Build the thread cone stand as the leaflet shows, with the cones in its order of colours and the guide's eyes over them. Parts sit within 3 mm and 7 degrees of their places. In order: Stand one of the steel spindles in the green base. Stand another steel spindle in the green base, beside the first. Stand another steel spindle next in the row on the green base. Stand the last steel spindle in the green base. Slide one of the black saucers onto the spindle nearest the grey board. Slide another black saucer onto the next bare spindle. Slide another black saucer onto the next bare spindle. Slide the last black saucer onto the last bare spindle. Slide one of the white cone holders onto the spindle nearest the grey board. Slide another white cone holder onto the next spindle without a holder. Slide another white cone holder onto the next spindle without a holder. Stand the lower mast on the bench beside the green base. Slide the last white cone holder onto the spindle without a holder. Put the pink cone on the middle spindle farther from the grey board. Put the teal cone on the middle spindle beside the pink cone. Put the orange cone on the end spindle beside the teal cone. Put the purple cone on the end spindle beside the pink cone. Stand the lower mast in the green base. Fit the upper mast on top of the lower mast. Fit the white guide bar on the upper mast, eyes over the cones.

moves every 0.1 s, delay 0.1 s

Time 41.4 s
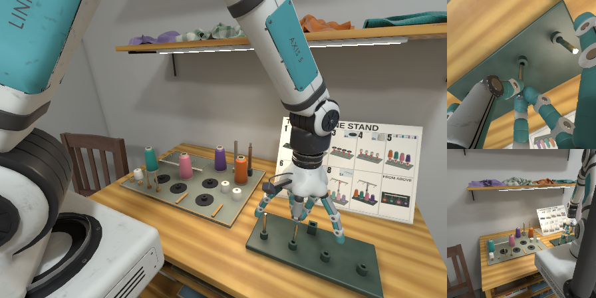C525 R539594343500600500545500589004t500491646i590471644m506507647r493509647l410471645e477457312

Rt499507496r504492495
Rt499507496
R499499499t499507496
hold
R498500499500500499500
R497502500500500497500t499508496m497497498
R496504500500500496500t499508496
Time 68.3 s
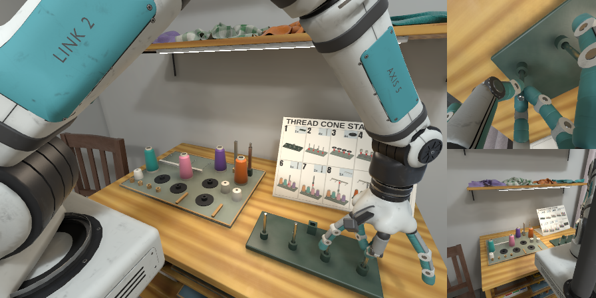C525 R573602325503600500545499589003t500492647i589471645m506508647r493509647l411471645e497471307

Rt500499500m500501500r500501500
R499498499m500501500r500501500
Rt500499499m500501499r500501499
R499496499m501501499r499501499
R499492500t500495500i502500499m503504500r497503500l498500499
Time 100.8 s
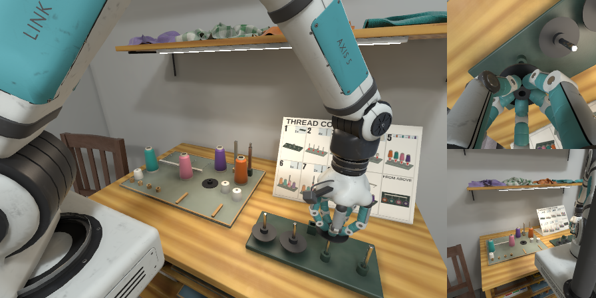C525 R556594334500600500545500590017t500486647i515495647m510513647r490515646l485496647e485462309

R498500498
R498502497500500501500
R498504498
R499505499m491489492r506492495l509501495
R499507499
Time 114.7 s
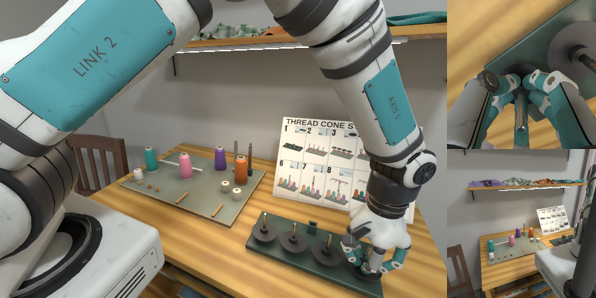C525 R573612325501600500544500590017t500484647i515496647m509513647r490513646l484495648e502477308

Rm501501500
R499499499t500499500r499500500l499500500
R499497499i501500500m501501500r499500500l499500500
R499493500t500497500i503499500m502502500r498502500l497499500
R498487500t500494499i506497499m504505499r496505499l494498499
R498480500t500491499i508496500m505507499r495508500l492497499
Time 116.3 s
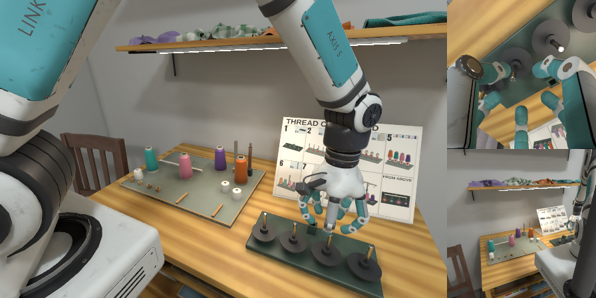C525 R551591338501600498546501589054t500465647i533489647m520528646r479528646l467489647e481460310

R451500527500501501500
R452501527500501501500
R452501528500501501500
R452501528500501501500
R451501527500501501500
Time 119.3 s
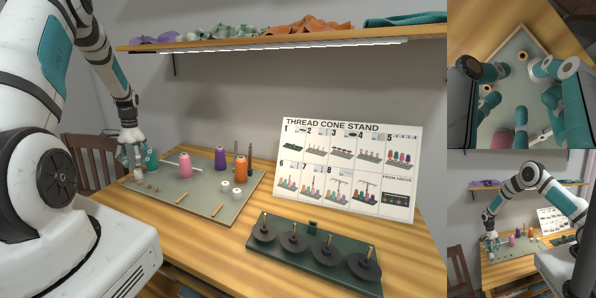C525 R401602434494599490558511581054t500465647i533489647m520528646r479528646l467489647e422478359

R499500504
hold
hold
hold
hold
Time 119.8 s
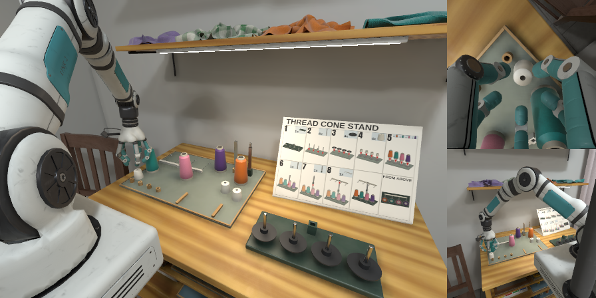C525 R399602438493599490559512580054t500465647i533489647m520528646r479528646l467489647e421482362

R502499499
R502499498
hold
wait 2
R501508499t500504500i497501500m498497500r502498500l503501500
R501517499t500505500i495502500m497496500r503496500l505501500
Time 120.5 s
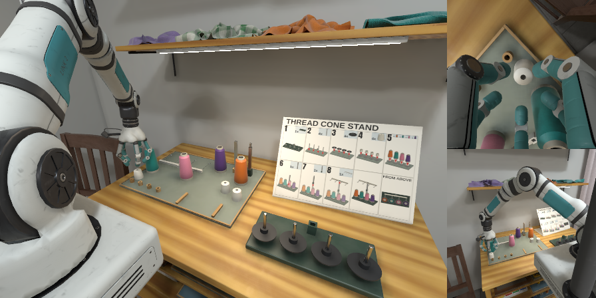C525 R400603438493599490559512580054t500465647i533489647m520528646r479528646l467489647e421482362

R501524498t500505500l505501500
R500525498t500505500i495502500m497496500r503496500l505502500
R500520498t500505500i495501500m497496500r503496500l505502500
R500513499t500505500i495501500m497496500r503496500l505502500
R501506499t500505500i495501500m497496500r503496500l505502500
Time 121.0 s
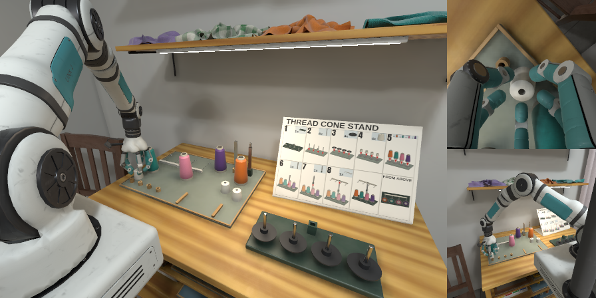C525 R400614438493599490559512580040t500473647i527491647m517523647r483523647l473491647e420488366

Rt500505500i495502500m497496500r503496500l505502500
Rt500505500i495502500m497496500r503496500l505502500
Rt500501500i495502500m500499500r503496500l505502500
Rt500503498i497501498m498497498r502497498l504501498
Rt500506497i493502496m495493496r504494496l508502496
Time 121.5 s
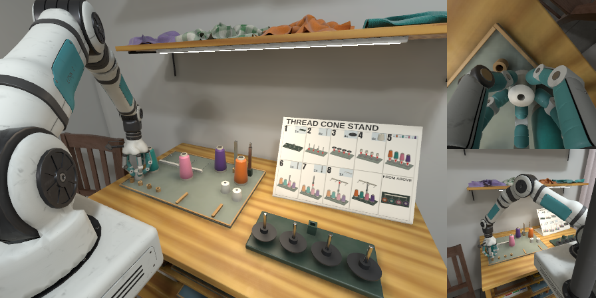C525 R400616438493599490559512580030t500478647i521493648m514519647r486519647l479493648e420489367

Rt500508496i490503494m493491494r505492494l509503494
Rm493492495r505492496
R500498499r505493496
R500493499i492503496m494492496l509502496
R500486497t500506497
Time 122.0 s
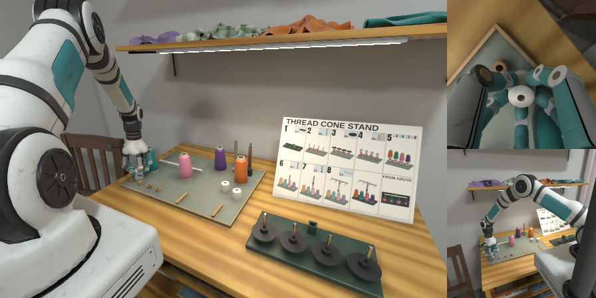C525 R400616438493599490559512580028t500479646i520493646m513519646r487519646l479494646e420489367

R502480491500499500500
R504478482
R511480468500498500500
R520483458500497500500
R531487458
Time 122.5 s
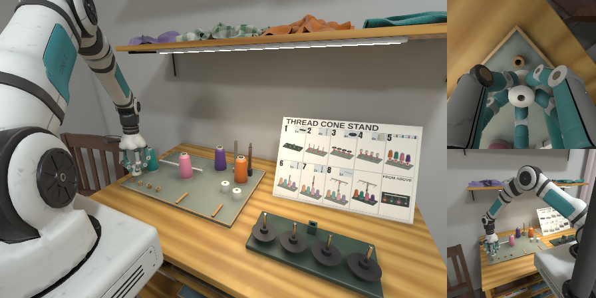C525 R402607431494599490558512581028t500479646i521493646m513519646r487519646l479494646e422479360

R540489463500498499500
R545491468500498499500
R547491471500498500500
R548491472
R548491472499499499500
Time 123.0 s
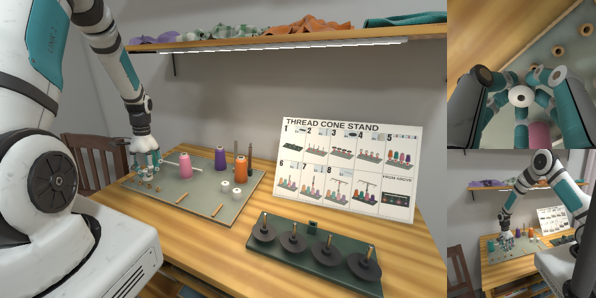C525 R423602412494599491555511583028t500479646i521493646m513519646r487519646l479494646e432465348

R547491471499498499500
R546491470
R546491469500498500500
R546492469
R547492469500498499500
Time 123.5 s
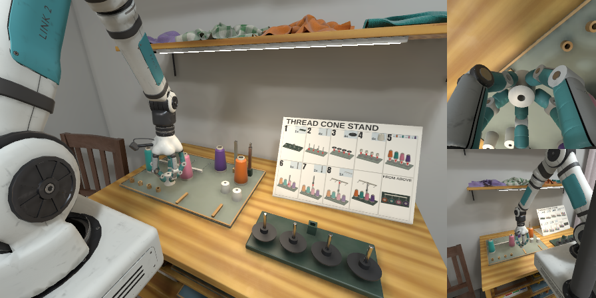C525 R448597397494599491552511585028t500479646i521493646m513519646r487519646l479494646e442457337

R547492470
R547492471500499499500
R547492471500498499500
R547492471
R547492470
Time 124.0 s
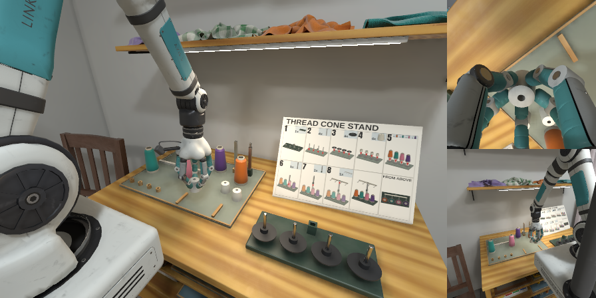C525 R473593381495599491550510586028t500479646i521493646m513519646r487519646l479494646e451453326

R548492470499498499500
R548492471
R547493471500498499500
R547494470
R547496470500499500500
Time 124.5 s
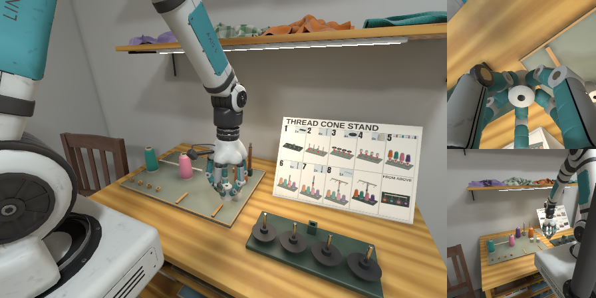C525 R499590366495599491547510588028t500479646i521493646m513519646r487519646l479494646e458452319

R546499472499498500500
R539502476
R530504482500499499500
R516503490
hold
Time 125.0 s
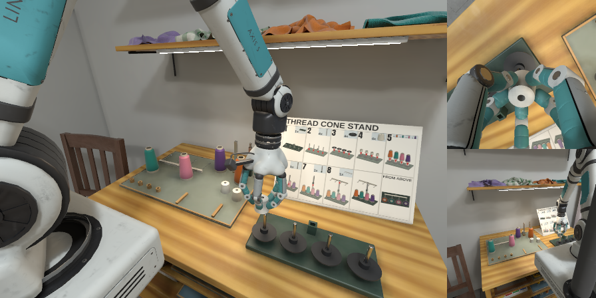C525 R520590352495599491545510589028t500479646i521493646m513519646r487519646l479494646e468454316

hold
R499499499
hold
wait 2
R499500499
hold
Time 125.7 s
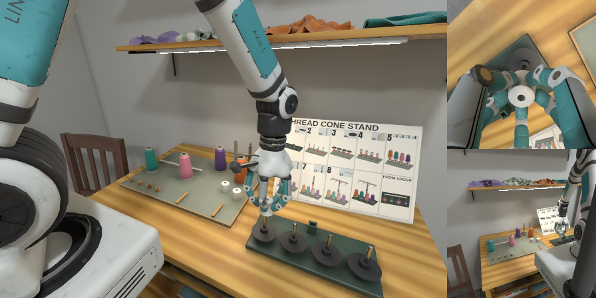C525 R522590352496599491545510589028t500479646i521493646m513519646r487519646l479494646e468454315

hold
hold
R499501499
R498503498m494491495r506493496l508503496
R498504498
R499505499
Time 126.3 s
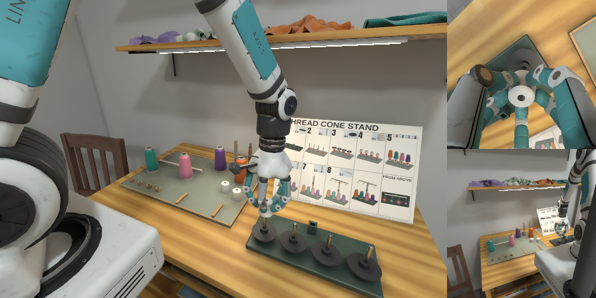C525 R521591352496599491545510589028t500479646i521493646m513518646r487519646l479494646e468454316

R500507500
R500509499
R500512499
R500516499501500500500
R500518499
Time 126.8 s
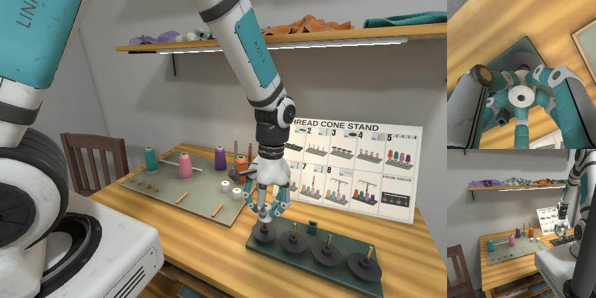C525 R521596351496599491545510589028t500479646i521493646m514518646r487519646l479494646e471456318

R499517499
R500512499
R500508499
hold
hold
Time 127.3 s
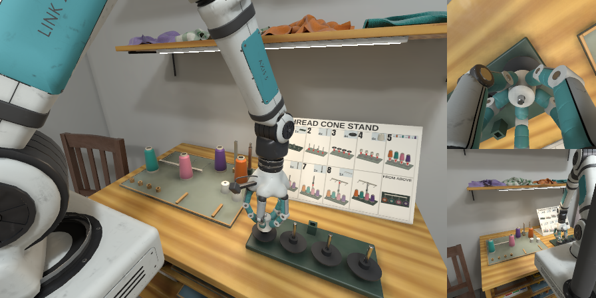C525 R521604352496600491545510589028t500479646i521493646m514518646r487519646l479494646e476460321

hold
R499500499t500503499i496501498m497496498r503496498l504501498
Rt500499500i499500500m500499500r500499500l501500500
Ri501500500m500501500r500501500l499500500
R500499499m500501500r500501500l499500500
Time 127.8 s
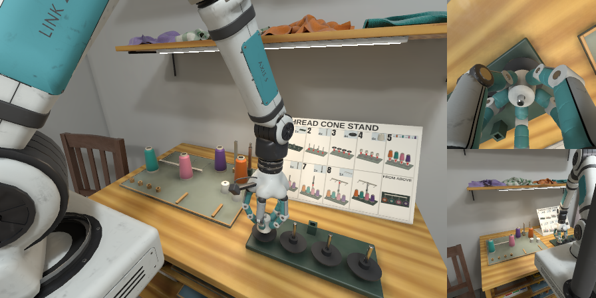C525 R521605352496600491545510589030t500478647i521493647m514519647r486519647l478494647e476460321

R500498499t500499500i501500500m500501500r499501500
R500496499m501501500r499501500l499500500
R500491499t500495500i504499500m503504500r497504500l496499500
R499486499t500491500i508498500m505506500r495507500l492497500
R499478500t500490500i510497500m506508500r494508500l490496500
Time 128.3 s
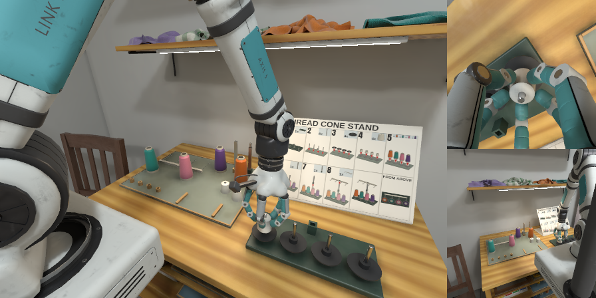C525 R521602351496600491545510589037t500474647i524492647m516522647r484522647l476493647e475459320

R499472502t500493500m504505500r496505500
R495474514501501499500t500496500
R490482528501502499500
R485496540502502499500
R483508547503503499500
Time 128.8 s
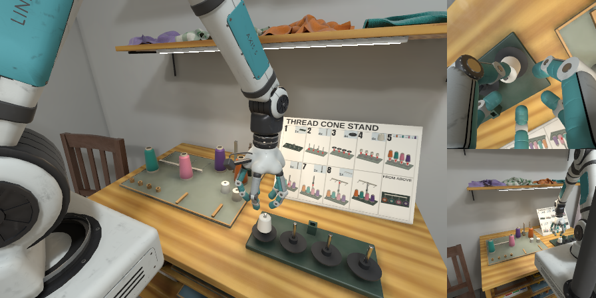C525 R518591360497600493547508588054t500465647i533490647m521528647r480528647l467489647e468455318

R482514550503503499500
R482515549503503499500
R482515548503503499500
R483515546503503499500
R486513539503503499500
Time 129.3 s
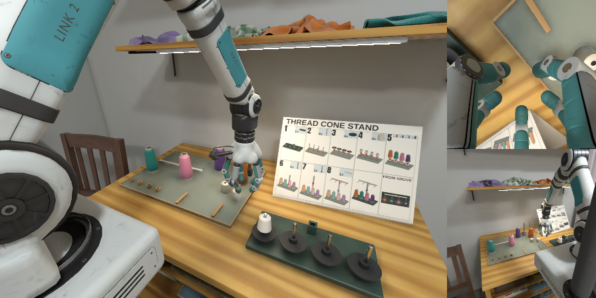C525 R509599387499600497552503586054t500465647i533489647m521528647r480528647l467489647e468461332

R489509530503502499500
R494504516
hold
hold
hold
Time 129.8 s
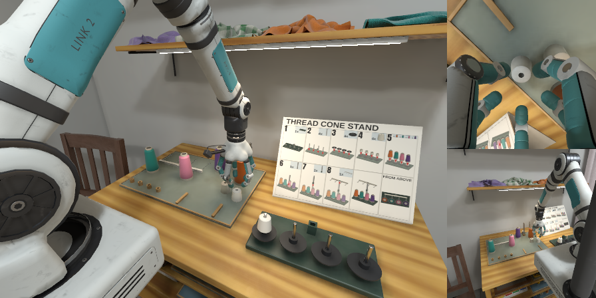C525 R505602398500600500554500584054t500465647i533489647m521528647r480528647l467489647e467465339

hold
hold
R501509499t500504500i496501500m497497500r502497500l503501500
R501519499t500505500i495501500m496495500r503496500l505501500
R500525499t500505500i495501500r503496500l505501500
R500525499t500505500i495502500m496495500r503496500l505501500
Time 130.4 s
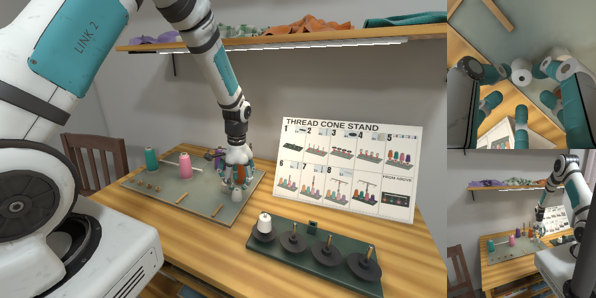C525 R505606398500600500554500584048t500468647i530490647m519526647r481526647l469490647e468467341

R500520499t500505500i495502500m496495500r503496500l505502500
R500513499t500505500i495502500m496495500r503496500l505502500
R500506499t500505500i495502500m496495500r503496500l505502500
Rt500505500i494502500m496495500r503496500l505502500
Rt500505500i494502500m496495500r503496500l505502500
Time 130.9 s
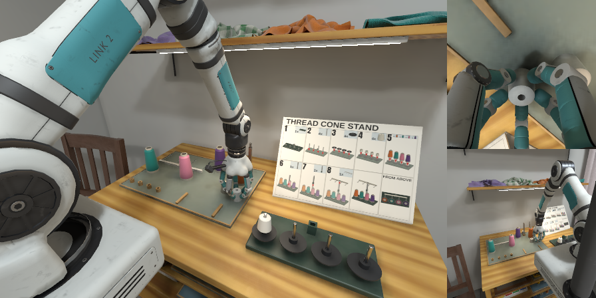C525 R505616398500600500554500584033t500476647i523493647m513519647r485521647l476492647e471472346

Rt500500499i494502500m500499499r503495500l501500500
Rt500503498i496501498m497494497r502497498l505501498
Rt500507496i491503494m494490494r505493495l509503495
Rt500509497i490504494m493490494r506492495l511504494
Rt500508497
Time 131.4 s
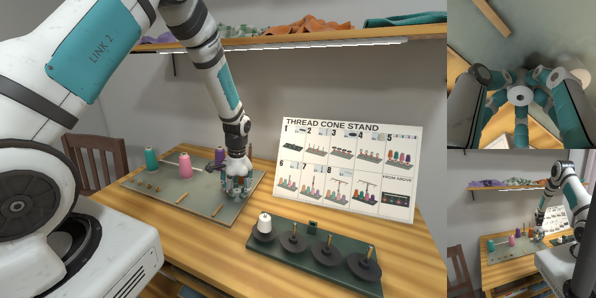C525 R505616398500600500554500584028t500477647i520493647m512517647r487518647l478493647e471472345

Rt500507497l510503495
R500494499
R501487498
R503479495
R507474489
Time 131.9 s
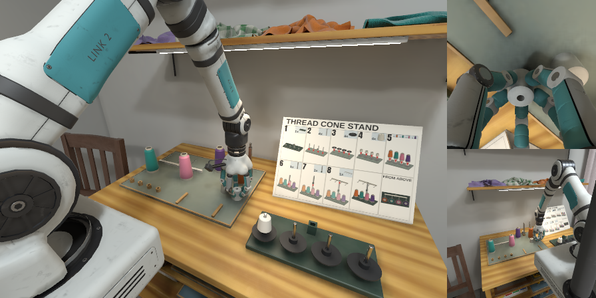C525 R505614398500600500554500584028t500478647i520493647m512517647r487518647l478493647e470471344

R515475475500499500500
R522478463500498500500
R526480456500498500500
R527481455500498500500
R527482455499498500500
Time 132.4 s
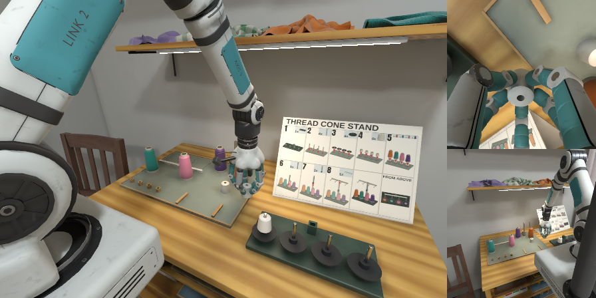C525 R514602384500600500552500586027t500478647i520493647m512517647r487518647l478493647e470462332

R527483455499497500500
R527484455
R527483456500498500500
R526485455499497500500m493491495r505492495l511502495
R526488456499497499500
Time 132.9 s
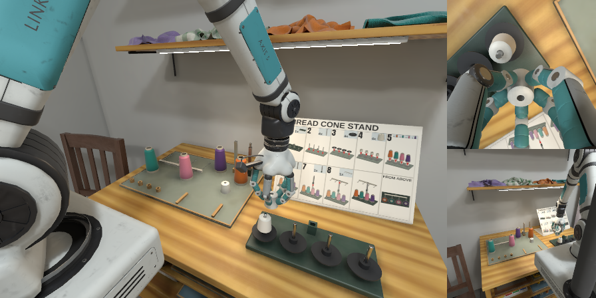C525 R529593360499600501548500588027t500478647i520493647m512517647r487518647l478493647e472457318

R522495463
R516501471500499500500
R508502484
hold
hold
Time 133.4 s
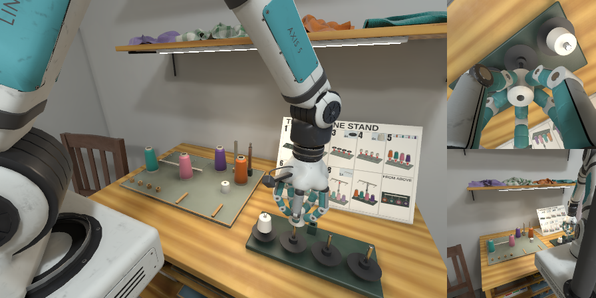C525 R539591343499600501545500589027t500478647i520494647m512517647r487518646l478493647e475456310

hold
hold
R500500499
R499501499499500500500
R498502500
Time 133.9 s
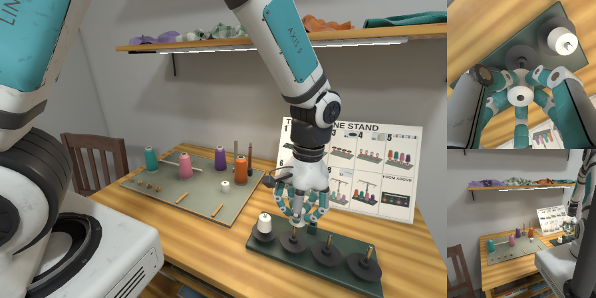C525 R539591343500600500545500589027t500478647i520494647m512517647r487518646l478493647e475456311

R498503500499500500500
R499504500
R499506500
R499508499
R499512499
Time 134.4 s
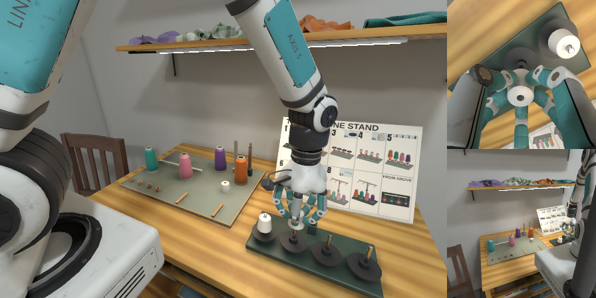C525 R539593343500600499545501589027t500478647i520494647m512517647r487518646l478493647e476457312

R500515499
R500517499
R500517499
R499515499
R499510499
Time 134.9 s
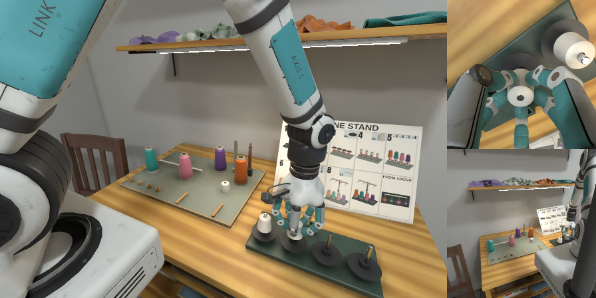C525 R539602343499600499545502589027t500478647i520494647m512517647r487518646l478493647e481460314

R499505499
hold
hold
hold
R500500500t500504499i495502498m496495498r503496499l505501498
Rt500501500i499500500m500499500r500499500l501500500
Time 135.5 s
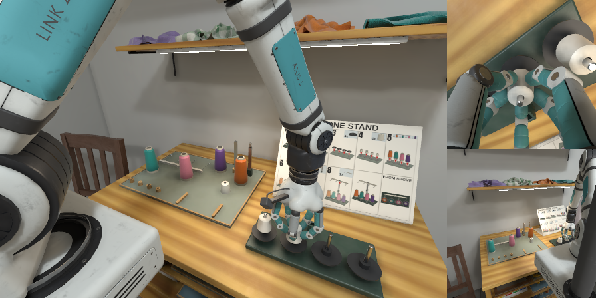C525 R539605343500600499545501589027t500478647i520494647m512517647r487518646l478493647e483462315

R499500499t500499500i501500500m500501500r500501500l499500500
R499500499m500501500
R499499499t500499499i501500499m501501499r500501499l499500499
R499497499t500499500i501500500r499501500
R499491499t500495500i505498500m503504500r497504500l496498500
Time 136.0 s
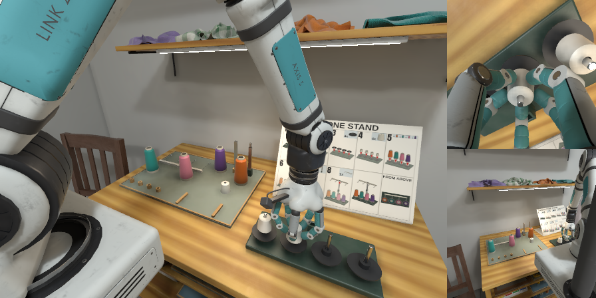C525 R539604343500600499545501589031t500476647i522493647m513519647r486520646l476493647e483462315

R499485499t500492500i508497500m506507500r495507500l493497500
R499477499t500490500i511496500m507509500r494509500l490497500
R498472502r496506500l493498500
R492473512500502500500r498503500
R484479524500503500500i502500500
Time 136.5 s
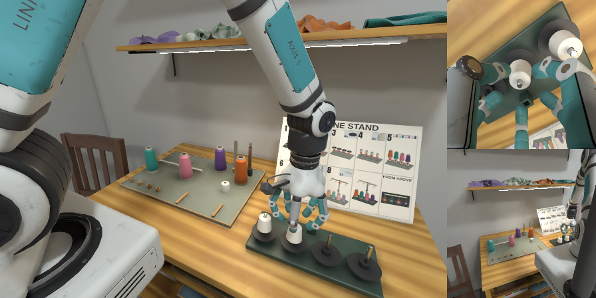C525 R538594344500600499545501589053t500465647i533489647m520528647r480528647l467489647e477458313

R477491534500504500500
R473501540501506500500
R472507542501506500500
R472508542501506500500
R472508542501506500500
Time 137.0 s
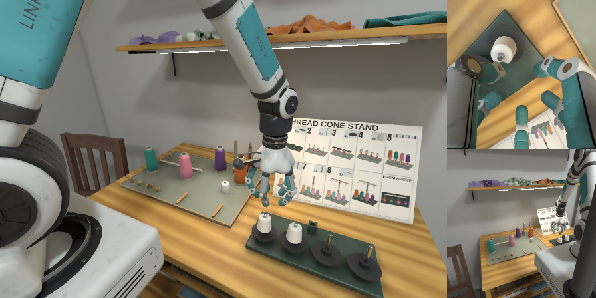C525 R525592364500600499553501585054t500465647i534489647m521529647r480528647l466489647e470456318

R472508542501506500500
R472509541501505501500
R472509541501505501500
R472509541501506500500
R472508542501506500500
